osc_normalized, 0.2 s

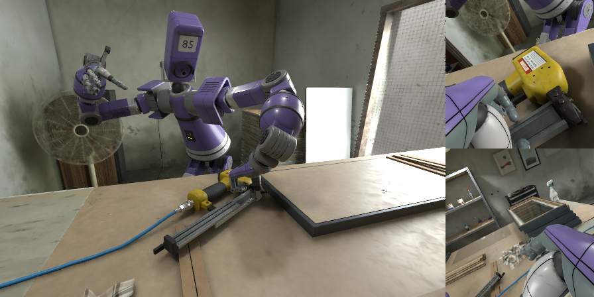R 430 -23 352, -15 83 -54, 98 20 4, 96, tips 15 -12 123, 21 106 124, 4 106 125, -13 107 122. L 373 461 32, -6 2 -100, 23 97 0, 16, tips 18 -25 107, 17 -68 108, 6 -43 68, -10 -41 61. Camera 904 673 359, -84 -46 -29, -48 88 0

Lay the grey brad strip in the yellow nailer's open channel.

[0.000, 0.000, 0.000, 0.000, 0.000, 0.000, -1.00, 0.000, 0.000, 0.000, 0.000, 0.000, 0.000, 0.000, 0.000, 0.000, 0.000, 0.000, 0.000, 0.002, 0.000, 0.125, 0.000, 0.000, 0.000, 0.29, -0.020, 0.062, 0.044, -0.013, -0.070, 0.044, 0.000, 0.000, 0.013, 0.000, 0.007, 0.016]
